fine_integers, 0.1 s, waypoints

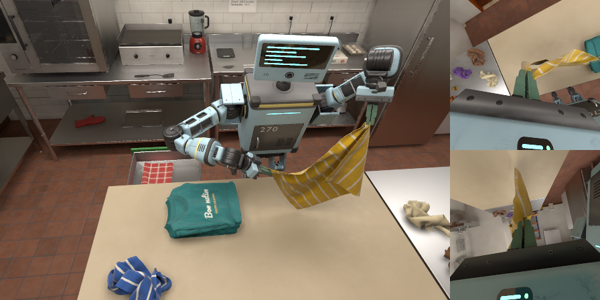R 393 -120 1119, -2 85 -53, -100 -3 -1, 2. L 476 187 1442, 36 2 -93, -55 -80 -23, 3. Base. Camera 1210 -435 2004, -74 10 -67, 11 99 3
39281,-11999,111942,-16400,15794,9011,195,47599,18717,144167,-28092,9311,-5212,274,0,0,0

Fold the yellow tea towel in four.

39847,-14593,115529,-17058,16783,7937,0,47876,21148,141832,-29732,5774,-4871,402,-13,1,0
